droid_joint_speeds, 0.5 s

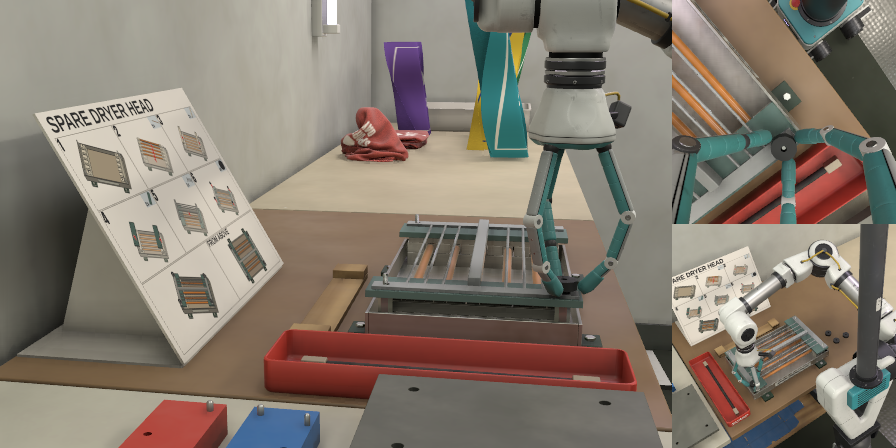R joints 123 -5 -100 95 -65 77 162, 344 206 65, 0 0 -100, -38 92 0, 28, tips 0 -22 199, 18 9 199, -14 14 199. Torso joints 252. Camera 368 1149 325, 22 -95 -21, -97 -23 0

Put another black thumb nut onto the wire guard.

[0.02, 0.02, 0.05, -0.02, 0.03, 0.06, -0.12, 0.81, 0.000, -0.003, 0.001, 0.003, 0.005, 0.000, -0.011, -0.004, 0.000, 0.000]
